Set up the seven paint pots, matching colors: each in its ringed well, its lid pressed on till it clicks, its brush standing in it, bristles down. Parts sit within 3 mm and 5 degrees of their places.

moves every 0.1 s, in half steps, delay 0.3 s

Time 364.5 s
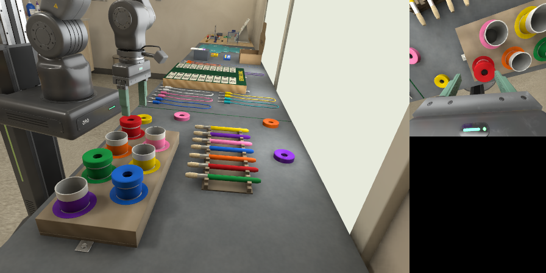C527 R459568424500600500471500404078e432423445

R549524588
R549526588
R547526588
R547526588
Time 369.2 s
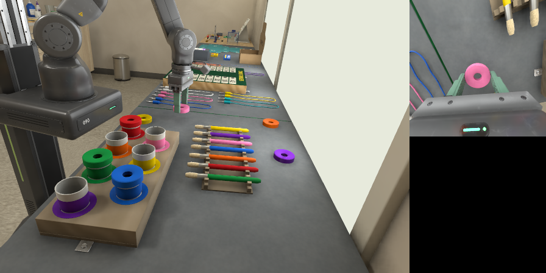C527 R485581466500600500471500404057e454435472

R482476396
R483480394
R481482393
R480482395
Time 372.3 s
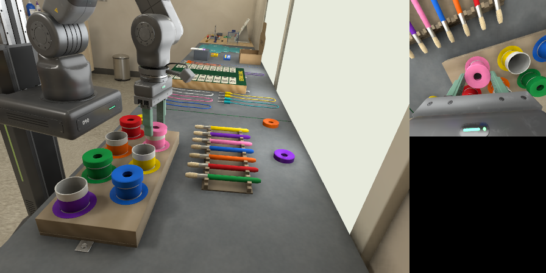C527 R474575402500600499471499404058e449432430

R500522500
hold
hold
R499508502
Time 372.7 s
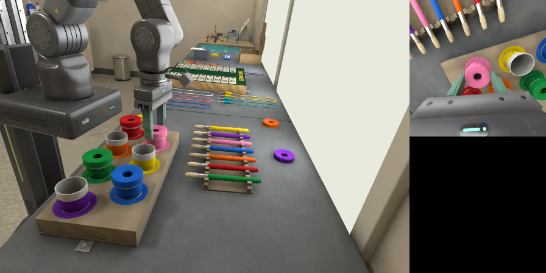C527 R475576402500600500470500405058e450433429

R499498502500498500521
R499496502
hold
hold
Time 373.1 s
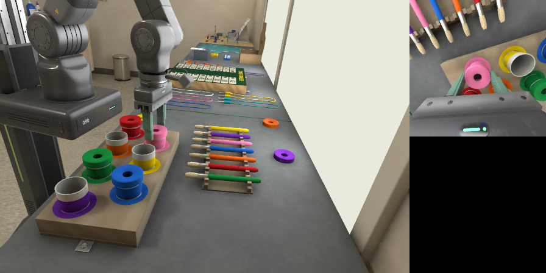C527 R475576402500600500471500404057e450433430

hold
hold
hold
hold
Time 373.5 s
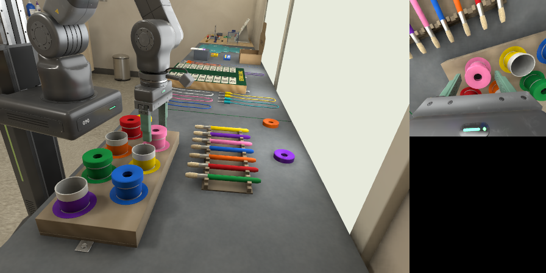C527 R475576402500600500471500404078e450433430

R498486499
R500474500
R507468508
R519470516
R539478529
R558490544
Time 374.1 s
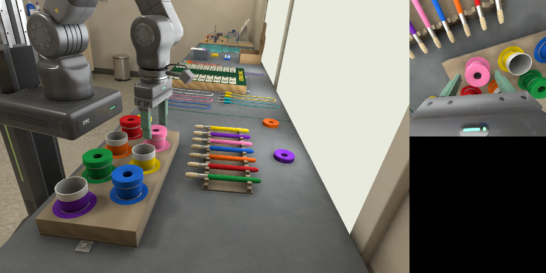C527 R475573402500600500471500404078e446430432

R575498555
R583502561
R585506562
R585506562
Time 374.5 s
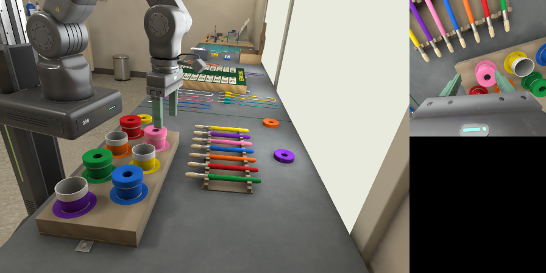C527 R485569410500600499471500404078e448430438

R585508562
R585508562
R585508562
R585506562
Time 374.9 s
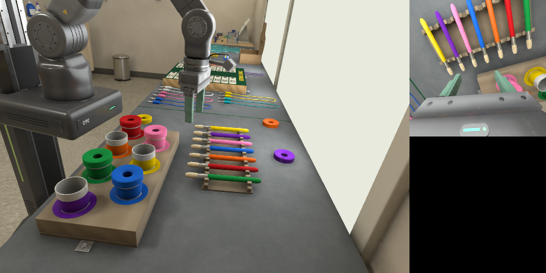C527 R504570423500600499471499404078e458435445

R585506562
R585506562
R585508562
R585508562
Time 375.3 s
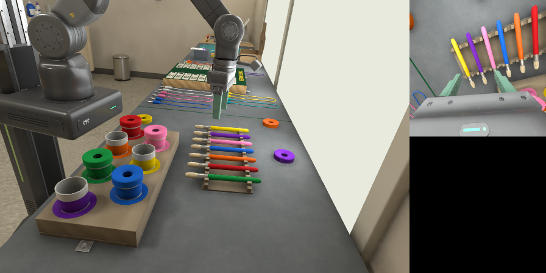C527 R523572437500600499471499404078e467442453

R585508562
R583508561
R583508561
R584510559
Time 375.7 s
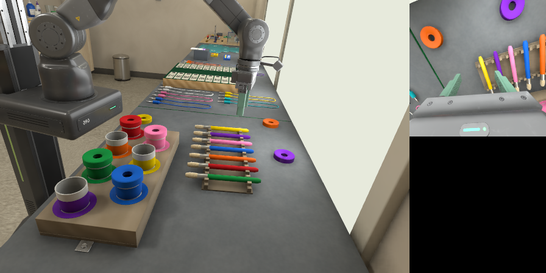C527 R542574451500600499471499404078e477452460

R578514554
R565516548
R544516532
R524516519
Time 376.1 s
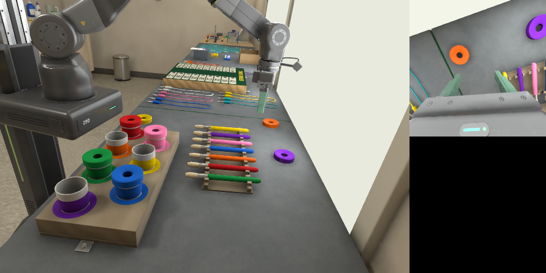C527 R560576464500600499471499404078e486465467

R508510506
hold
hold
hold
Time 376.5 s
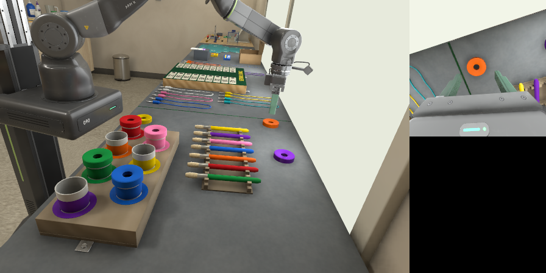C527 R569580471500600499471499404078e490473470

hold
hold
R496496498
R497496496
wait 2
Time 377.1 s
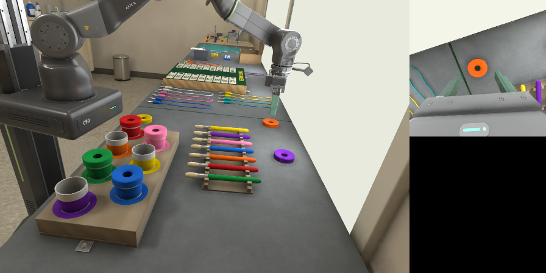C527 R569580470500600500471500404078e490472470

hold
R498506499
R497518501
R497534501
R497544501
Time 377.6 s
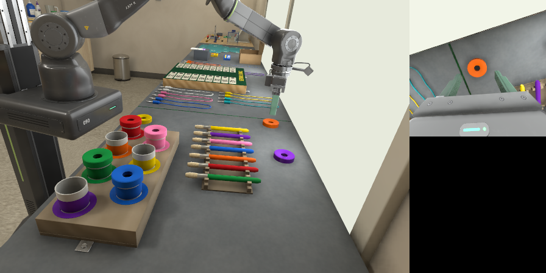C527 R569580470500600500471500404078e490473470

R498542499
R498534499
R498524499
R498518499
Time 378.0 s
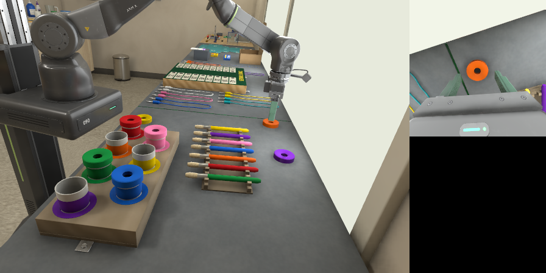C527 R569589470500600500471500404078e493478471

hold
hold
R498496499502500501465
R498498499
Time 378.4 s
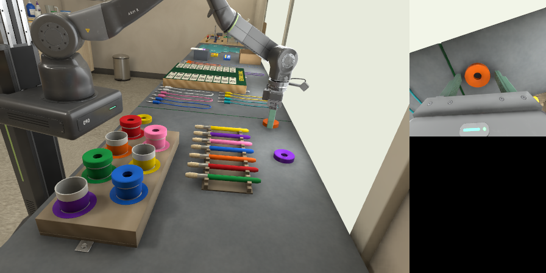C527 R569594470500600500471500404078e494480471

hold
hold
R498498499
hold
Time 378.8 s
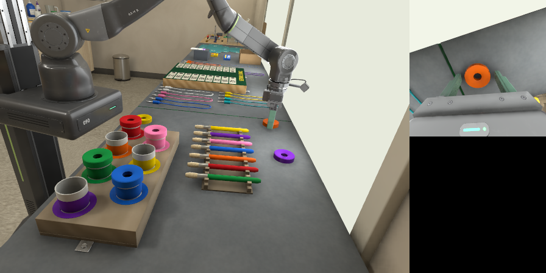C527 R569594470500600500471500404059e494481471

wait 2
R496486498
R495474497
R481460488
R463456476
R440456460
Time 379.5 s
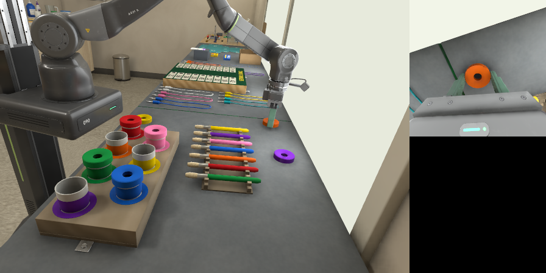C527 R569591470500600500471500404058e493479471

R423462449
R415468442
R411476440
R411480442
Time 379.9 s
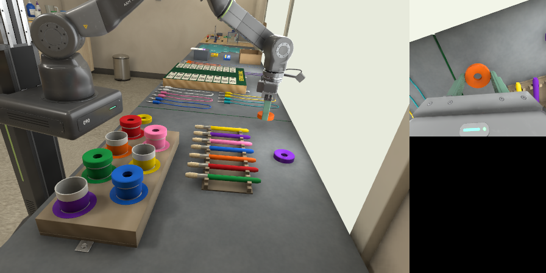C527 R558583462500600500471500404058e486465466

R411482440
R411482440
R411482440
R411482442
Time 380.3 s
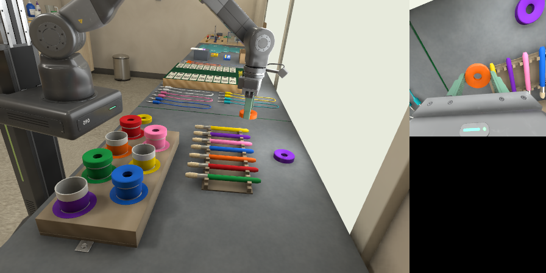C527 R539578450500600500471500404058e476451459

R411484442
R411484440
R411482440
R411482440
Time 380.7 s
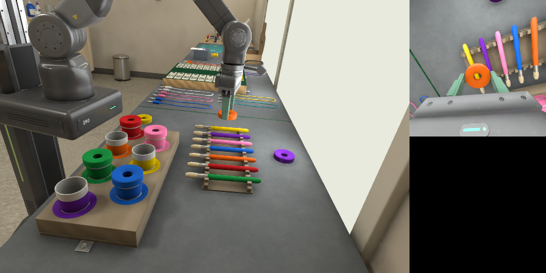C527 R520575437500600501471501404058e466442452

R411484442
R412484443
R413482441
R411482440
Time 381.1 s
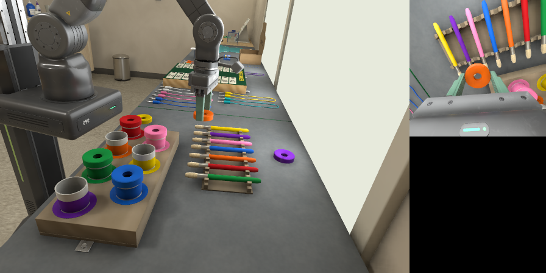C527 R501572424500600501471501404058e456434444

R411484442
R411484442
R411484442
R411488442
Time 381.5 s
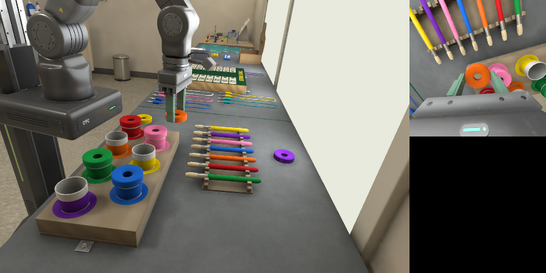C527 R482568411500600501471501404058e445429438

R413494441
R422504446
R433514456
R456520472
